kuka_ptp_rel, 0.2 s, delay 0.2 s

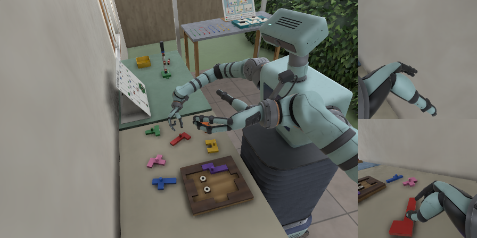R joints 21 67 -22 97 128 -49 12, 484 -269 65, -18 73 -66, 97 24 0, 20, tips 13 17 105, 13 61 106, 6 37 62. L joints 61 96 -6 134 -142 67 -35, 473 214 549, 63 -77 8, -77 -61 16, 81, tips 13 10 103, 18 -89 104, 3 -89 105. Torso joints 203. Base. Camera 607 590 848, -12 -76 -64, -97 23 -10

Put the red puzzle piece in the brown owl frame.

R: PTP_REL {A1 0.10, A2 0.03, A3 -0.14, A4 0.25, A5 -0.29, A6 0.23, A7 0.29}
L: PTP_REL {A1 -0.05, A2 0.01, A3 0.03, A4 -0.01, A5 0.01, A6 -0.03, A7 0.01}
